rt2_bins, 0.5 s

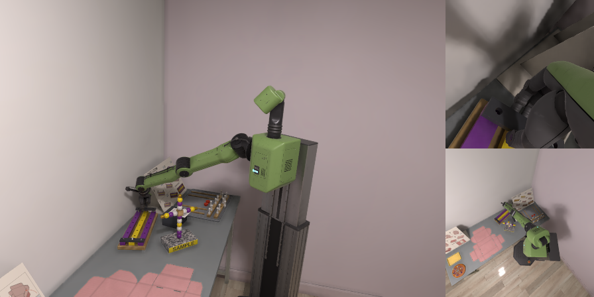R 351 -699 66, 6 6 -100, -64 -76 -8, 22, tips 15 29 124, 24 65 125, 6 65 125, -10 43 56. Base. Camera 1051 720 895, -66 -70 -26, -74 67 6

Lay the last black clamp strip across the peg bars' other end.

0 127 128 120 128 127 128 236 128 128 128 128 128 128 128 128 128 128 128 128 128 128 128
